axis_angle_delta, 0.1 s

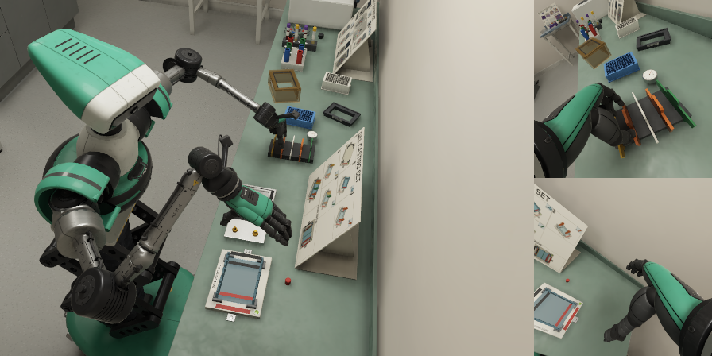R 485 -232 1202, 0 0 -100, 100 0 0, 96, tips 15 -24 116, 21 118 117, 4 119 118, -13 119 114, -28 115 94. L 476 501 862, 26 -1 -96, -1 -100 1, 35, tips 15 -12 124, 15 -81 125, 6 -43 74, -10 -40 66, -22 -39 60. Base. Camera 573 -909 2031, -7 71 -70, 98 16 6

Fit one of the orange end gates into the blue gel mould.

right thumb: 0.0 0.0 0.0; index: 0.0 0.1 0.0; ring: 0.0 0.1 0.0; little: 0.1 0.0 0.0
left position: 0.0 0.0 -0.4; gripper: 2.8; thumb: 0.0 -0.5 0.0; index: 0.0 0.4 0.0; middle: 0.0 0.0 -0.1; ring: 0.0 0.0 -0.1; little: 0.1 0.0 -0.1
base: 0.0 0.0 0.0
